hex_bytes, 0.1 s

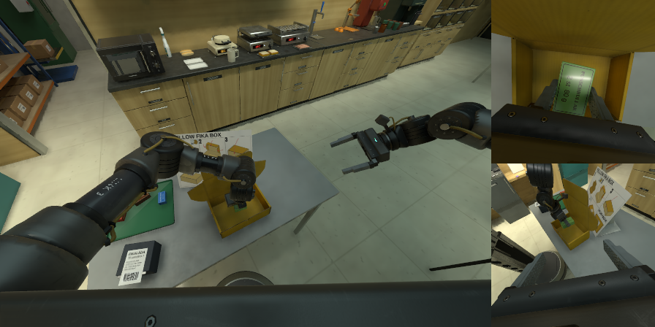R 329 426 382, -83 56 1, -1 -4 100, 110. L -34 682 342, -9 95 28, 94 -1 34, 55. Base. Camera 807, 0 77 64, 100 0 0

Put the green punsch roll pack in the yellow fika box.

8008008008008008000008098A082C85481A77B9FD800800800
